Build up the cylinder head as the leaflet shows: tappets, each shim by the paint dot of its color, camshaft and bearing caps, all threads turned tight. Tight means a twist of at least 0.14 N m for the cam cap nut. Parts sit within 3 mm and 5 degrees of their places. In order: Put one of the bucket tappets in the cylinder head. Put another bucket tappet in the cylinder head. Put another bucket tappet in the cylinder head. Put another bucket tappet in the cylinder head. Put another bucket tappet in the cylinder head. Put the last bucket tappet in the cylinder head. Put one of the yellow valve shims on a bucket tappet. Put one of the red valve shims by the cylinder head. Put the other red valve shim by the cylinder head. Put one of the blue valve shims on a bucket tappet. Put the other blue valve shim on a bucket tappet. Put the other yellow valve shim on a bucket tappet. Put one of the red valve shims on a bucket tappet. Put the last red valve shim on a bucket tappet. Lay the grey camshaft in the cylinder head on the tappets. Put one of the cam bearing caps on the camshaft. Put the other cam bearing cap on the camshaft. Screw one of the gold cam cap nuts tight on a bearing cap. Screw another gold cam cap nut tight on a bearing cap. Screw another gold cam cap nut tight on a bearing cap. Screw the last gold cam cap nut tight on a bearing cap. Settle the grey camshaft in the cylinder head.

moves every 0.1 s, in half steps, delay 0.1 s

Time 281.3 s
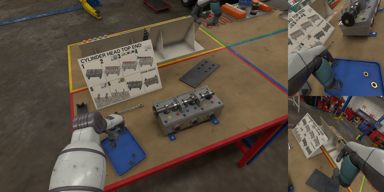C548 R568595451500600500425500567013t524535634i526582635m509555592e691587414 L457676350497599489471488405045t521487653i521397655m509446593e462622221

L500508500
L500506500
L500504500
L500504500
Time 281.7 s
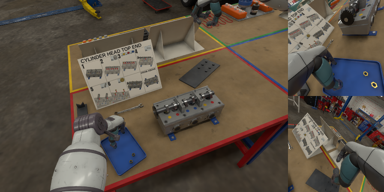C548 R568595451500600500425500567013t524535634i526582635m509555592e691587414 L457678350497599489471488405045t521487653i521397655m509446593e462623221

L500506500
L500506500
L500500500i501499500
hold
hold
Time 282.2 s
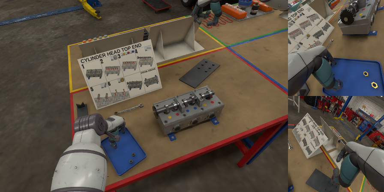C548 R568595451500600500425500567013t524535634i526582635m509555592e691587414 L457678350497599489471489405045t521487653i521397655m509446593e462623220

hold
hold
hold
L503502490
L506502480
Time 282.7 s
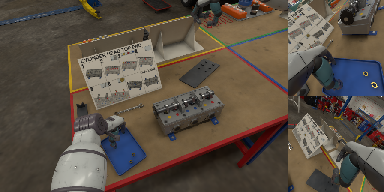C548 R568595451500600500425500567013t524535634i526582635m509555592e691587414 L457678350497599489471489405045t521487653i522397655m509446593e462623221

L507502474
L505502473i499501500
L504502475
L503502477
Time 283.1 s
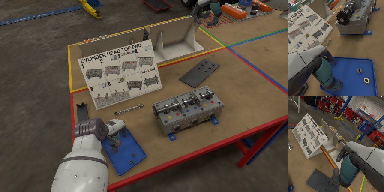C548 R568595451500600500425500567013t524535634i526582635m509555592e691587414 L458678345496599489471489405046t521487653i521396654m509446593e463623215

L506502476
L505500478
L502494488i501502501
L499486497
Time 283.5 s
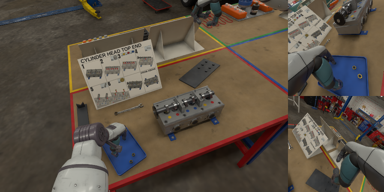C548 R568595451500600500425500567013t524535634i526582635m509555592e691587414 L459678340496599489471489405045t521487653i520397654m509446593e464624211

L499476502i501500500
L502472501
L500480500
L500492500
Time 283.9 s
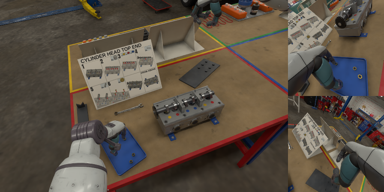C548 R568595451500600500425500567013t524535634i526582635m509555592e691587414 L460674340497599489471489405045t521487653i522397655m509446593e464623210

hold
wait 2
Lt500503500i499496500
Lt500511501i499488501
Lt501519500i500479499
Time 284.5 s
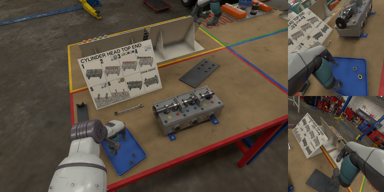C548 R568595451500600500425500567013t524535634i526582635m509555592e691587414 L460673340497599489471488405048t521488654i521395655m509446593e464623211

Lt501522499i501479498
Lt500516498
Lt500509498
hold
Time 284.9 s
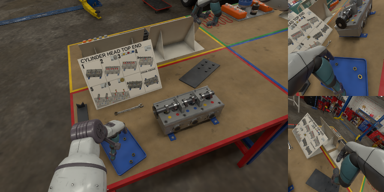C548 R568595451500600500425500567013t524535634i526582635m509555592e691587414 L460673340497599489471488405085t521513652i522371653m509446593e464623211

hold
L499496502503498499500t500497501i500502501
L498492504t500494501i500505501
L500492504t500491501i500508501
L500492504500498500500t500490501i500509501
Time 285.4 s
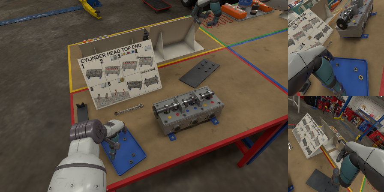C548 R568595451500600500425500567013t524535634i526582635m509555592e691587414 L459672341497599490472490405079t522509653i522375654m509446593e464623210

L500492504501496498500t500489500i500509500
L498490504503496499500t500489500i500510500
L498490504t500489500i500510500
L500492504500498500500t500491499i500511499e500490500
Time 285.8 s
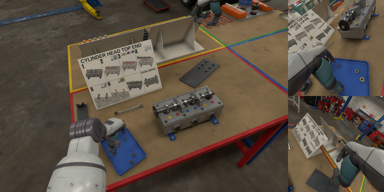C548 R568595451500600500425500567013t524535634i526582635m509555592e691587414 L459670342498600491474491404059t522496653i522388654m509446593e464622211

L501498507501496498500t500491495i500511493
L499504511503494499500t501489488i501511488
L497508510503494499500t502489484i502509484
L499506511503494499500i503509487
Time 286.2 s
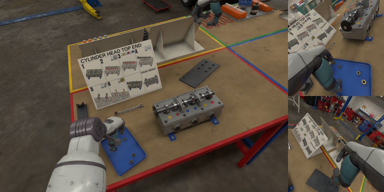C548 R568596451500600500425500567013t524535634i526582635m509555592e691587414 L459670343498600492477492403037t522482646i523403645m509446593e464621211

L499506511503494499500t501494491i502509493
L499506511502494501500t500493495i501510498
L499506511502494501500t500491497i500505500
L499506511504494500500t500492499i501505500
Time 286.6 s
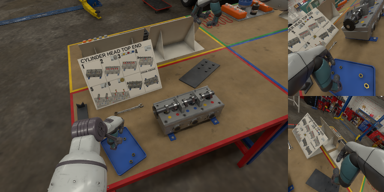C548 R568595451500600500425500567013t524535634i526582635m509555592e691587414 L459671346499600494482494402022t524473634i525415636m509446593e463622212

L499508511504494500500t501494500i501504500
L500508509503494499500t500499500
L500508509503494499500t500499500i500502500
L499506511503494499500t500499500
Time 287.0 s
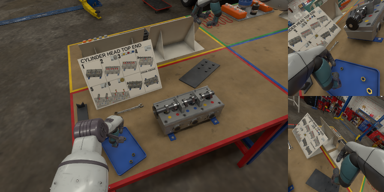C548 R568595451500600500425500567013t524535634i526582635m509555592e691587414 L458673348500600496487496401014t524467633i526419636m509446593e463622212

L499508511502496501500t500501500i500501500
L500508509502496501500t500498499i500503499m500500499
L500508509503494499500t500499500i500500499m499500500
L498508508504494500500t500499499i500501499m499500500
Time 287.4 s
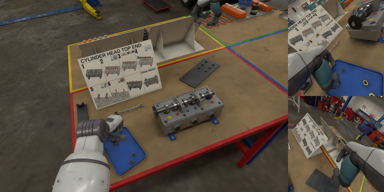C548 R568595451500600500425500567013t524535634i526582635m509555592e691587414 L458674350500600497490497401012t524466633i526421635m509446593e463623213

L499510506503496499500t500499500i500499500m500500501
L499512502502496501500i500499501
L499514502502496501500
L500514500
